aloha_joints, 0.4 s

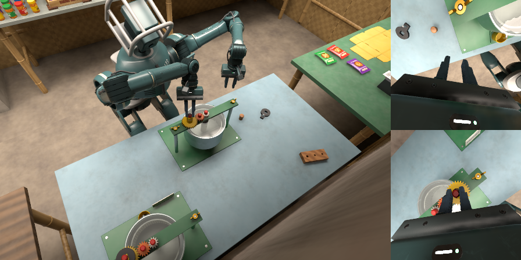R joints 136 10 -103 107 -69 95 131, 379 -40 292, 36 -33 -87, -69 -73 -1, 17. L joints 134 61 -113 116 -65 95 4, 372 266 251, 0 0 -100, -75 -66 0, 29. Torso joints 256. Base. Camera 775 -474 1061, -35 42 -84, 73 69 5
[2.341, 1.063, -1.980, 2.029, -1.130, 1.664, 0.068, 0.26, 2.372, 0.174, -1.796, 1.859, -1.212, 1.666, 2.285, 0.15, 0.256, 0.000, 0.000, 0.000]

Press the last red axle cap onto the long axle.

[2.339, 1.060, -1.980, 2.024, -1.130, 1.664, 0.066, 0.26, 2.354, 0.172, -1.811, 1.877, -1.228, 1.646, 2.302, 0.00, 0.256, 0.000, 0.000, 0.000]
